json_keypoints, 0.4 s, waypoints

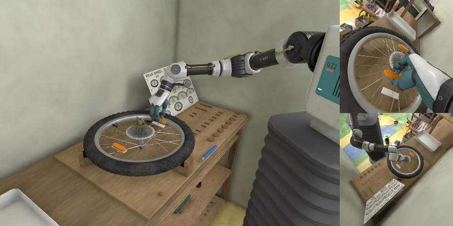R 410 -522 941, 1 1 -100, 81 59 1, 16, tips 16 30 124, 25 61 126, 6 62 125, -10 43 55, -22 42 51. Base. Camera 647 453 1477, -25 -86 -45, -96 26 4
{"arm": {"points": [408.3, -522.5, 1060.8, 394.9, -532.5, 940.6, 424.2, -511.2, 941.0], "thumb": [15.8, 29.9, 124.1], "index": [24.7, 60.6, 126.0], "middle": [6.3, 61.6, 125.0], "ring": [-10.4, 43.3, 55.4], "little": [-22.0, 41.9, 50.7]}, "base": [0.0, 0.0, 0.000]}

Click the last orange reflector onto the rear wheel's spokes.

{"arm": {"points": [397.5, -575.0, 1053.8, 390.4, -580.9, 933.6, 406.9, -567.4, 933.9], "thumb": [19.2, 55.8, 114.1], "index": [21.7, 45.9, 120.7], "middle": [5.8, 49.9, 119.9], "ring": [-10.7, 43.7, 55.2], "little": [-21.5, 41.8, 50.7]}, "base": [0.0, 0.0, -0.001]}
